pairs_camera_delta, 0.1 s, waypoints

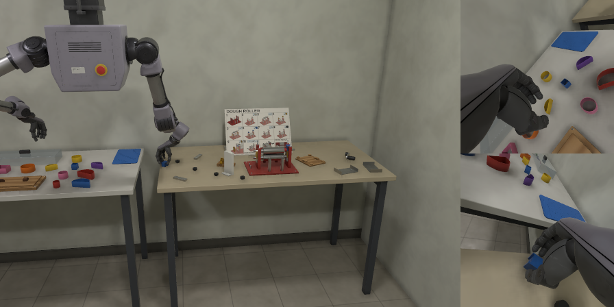R -384 49 2200, -4 97 24, -94 -12 32, 34, tips 15 23 124, 23 72 125, 5 72 125, -13 71 122, -33 72 109. L -994 -83 1969, 0 94 35, -23 34 -91, 31, tips 15 -24 124, 23 -70 125, 5 -70 125, -13 -70 121, -33 -71 109. Base. Camera 822, 0 -94 -34

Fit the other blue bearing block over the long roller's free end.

R: position x=+0 y=+2 z=+1 rotation rx=+0.3 ry=+0.0 rz=-0.1 grip=-1 thumb thumb_x=+0 thumb_y=+0 thumb_z=+0 index index_x=+0 index_y=+0 index_z=+0 ring ring_x=+0 ring_y=+0 ring_z=+0 little little_x=+0 little_y=+0 little_z=+0 | L: position x=+0 y=+0 z=+0 grip=+1 thumb thumb_x=+0 thumb_y=+0 thumb_z=+0 index index_x=+0 index_y=+0 index_z=+0 middle middle_x=+0 middle_y=+0 middle_z=+0 ring ring_x=+0 ring_y=+0 ring_z=+0 little little_x=+0 little_y=+0 little_z=+0 | base forward=+1 left=-1 turn_left=+0.0
